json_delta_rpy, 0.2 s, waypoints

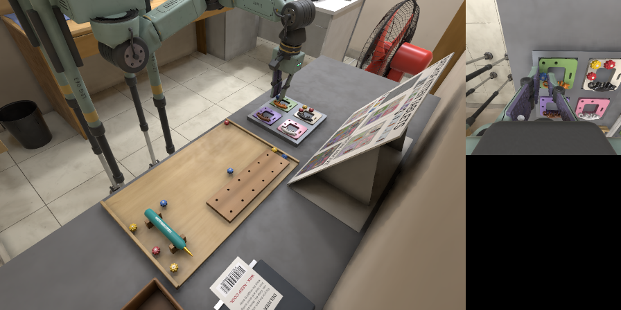R 580 342 48, -4 -1 -100, 100 7 -4, 14. Base. Camera 996 -302 520, -48 50 -72, 70 72 3

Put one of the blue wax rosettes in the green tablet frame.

{"arm": {"position": {"x": 0.0, "y": 0.0, "z": -5.0}, "rotation": {"roll": 0.1, "pitch": -0.1, "yaw": 0.0}, "grip": 0.08}}
